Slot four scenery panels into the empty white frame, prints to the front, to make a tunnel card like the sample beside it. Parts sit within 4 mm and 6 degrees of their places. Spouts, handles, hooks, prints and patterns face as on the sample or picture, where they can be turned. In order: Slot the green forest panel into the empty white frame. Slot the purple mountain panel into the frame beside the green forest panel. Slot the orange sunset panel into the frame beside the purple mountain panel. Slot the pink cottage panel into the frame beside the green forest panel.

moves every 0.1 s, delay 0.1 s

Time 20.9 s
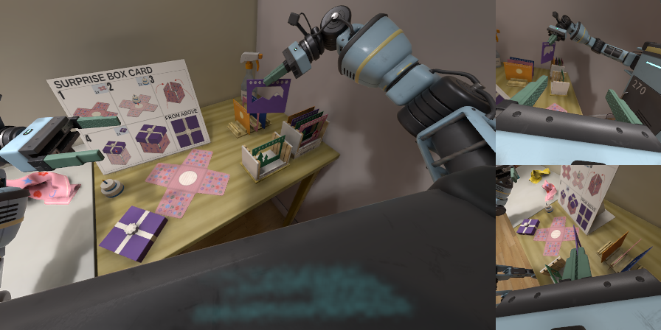C550 R515558381421560490486499599002e594544322 L431554317596508526526494404110e381596242

R499501449499470501500
R500502457499474500500
R500504468500480500500
R500513481500489500500
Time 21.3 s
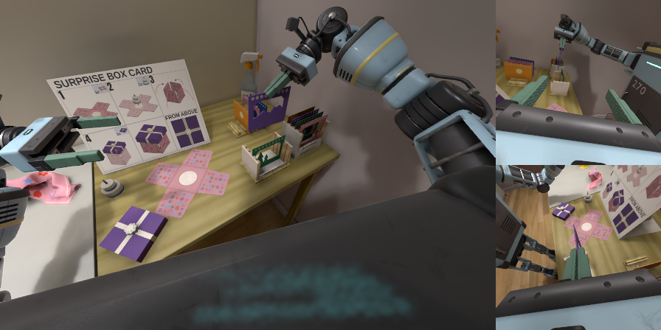C550 R515559363430560462451499587002e593546322 L431554317596507526526494404110e381596242

R499522492499495500500
R500528499499499500500
R500530500e504510498
R500523500
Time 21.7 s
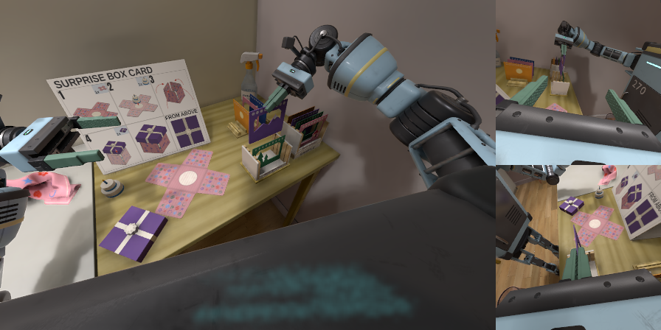C550 R515571361432560458448500585002e594551321 L431554317596508526526494404110e381596242

R500514500
R500506500
hold
R500500500
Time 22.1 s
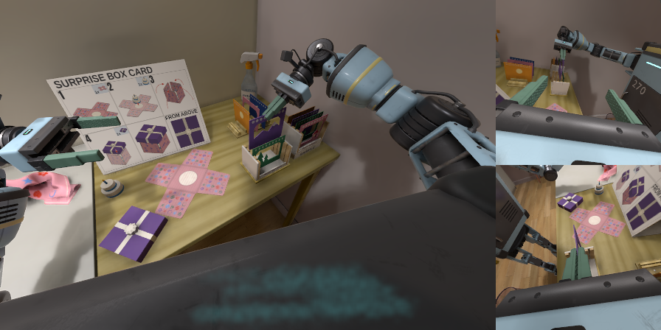C550 R515573361432560458448500585002e595552321 L431554317596508526526494404110e381596242

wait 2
R499502500
R499504500
R500507500
R500510500
R500516500
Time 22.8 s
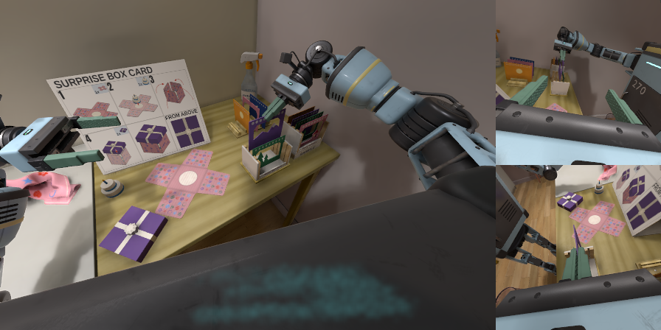C550 R515575361432560458448500585002e595553321 L431554317596508526526494404110e381596242

R500523500
R500529500
R500534500
R500534500
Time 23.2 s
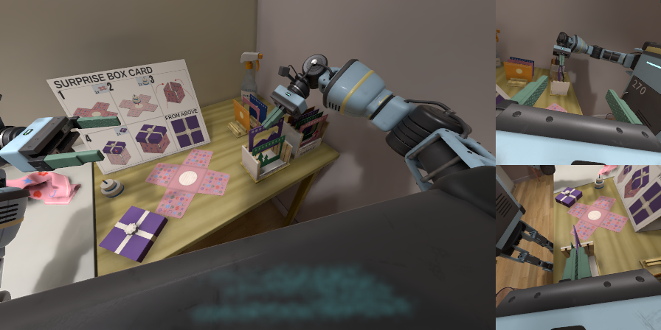C550 R515588361432560458448500585002e594559320 L431554317596508526526494404110e381596242

R500530500
R500521500
R500512500
R500505500
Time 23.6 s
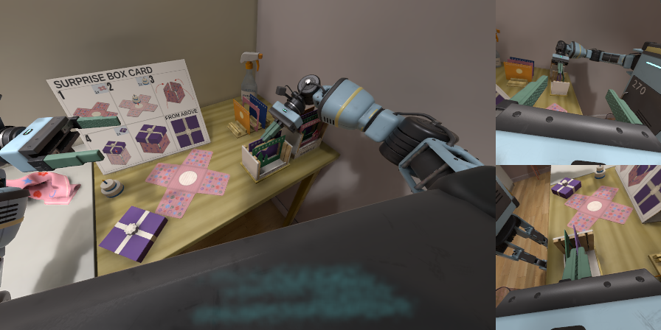C550 R515597361432560458448500585002e594563319 L431554317596508526526494404110e381596242

R500503500500500500510
hold
hold
hold
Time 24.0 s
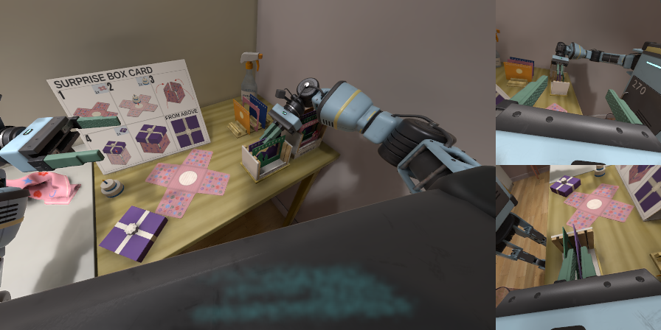C550 R515598361432560458448500585012e593563319 L431554317596508526526494404110e381596242

hold
hold
R501492500
R500484500
R499477502500502500500
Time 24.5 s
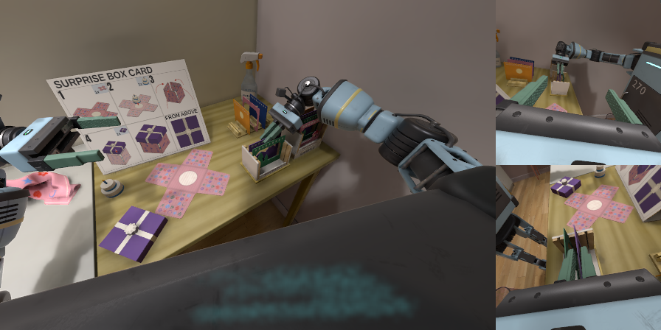C550 R515594361432560458448500585012e594562319 L431554317596508526526494404110e381596242

R497477506500505500508
R493484516500512500500
R489494525500520500500
R486499531500526500500
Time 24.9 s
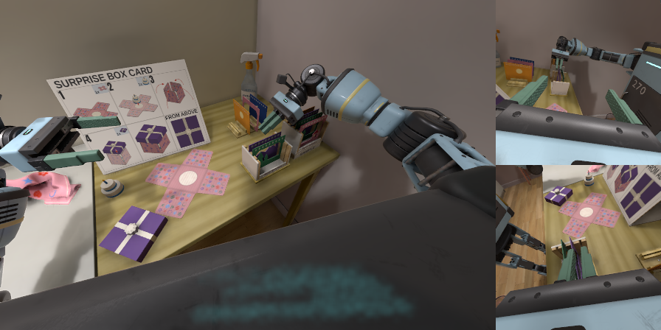C550 R512588367426560471463500593012e595559319 L431554317596507526526494404110e381596242

R486500535500528500500e505496498
R486500537500529501500
R486500538500530501500
R487501537500530500500
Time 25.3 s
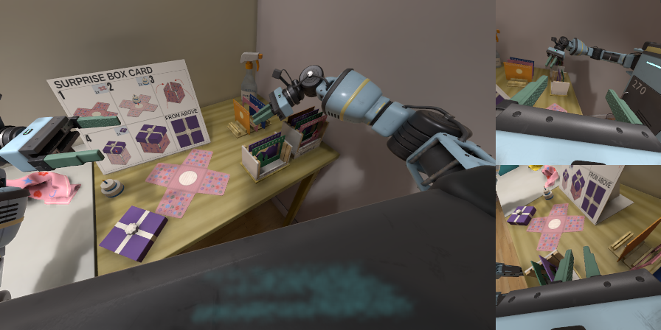C550 R506588383420560504505500600020e596558319 L431554318596508526526494404110e381596242

R487500537500530500500
R488500537501530500500
R489501536501530500500
R490500534501529500500
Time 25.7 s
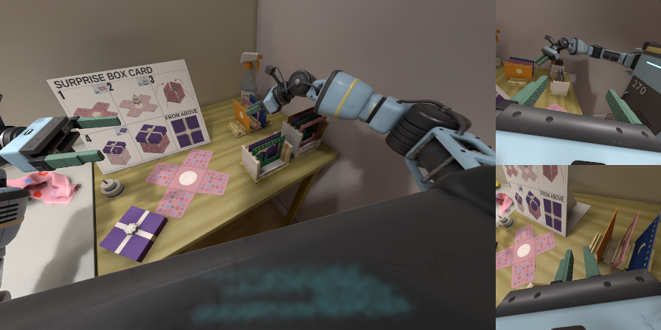C550 R501588398429559537546500589020e592554321 L431554317596508526526494404110e381596242

R491500533500527500500
R491501532500526500500e473493509
R492502532501527500500e469500508
R494504525501522500500
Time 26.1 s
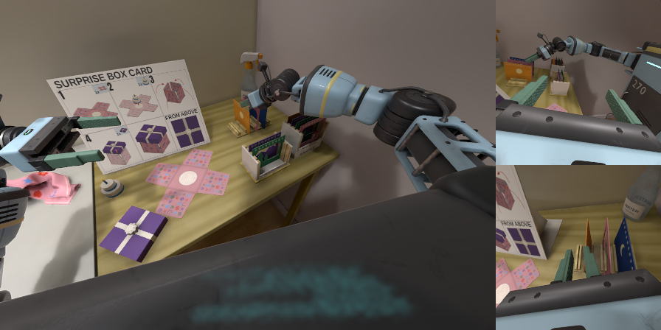C550 R497589412448559562577501564020e581550325 L431554317596508526526494404110e381596242

R496503517501514500500
R499504508500508499500
R501502503
hold
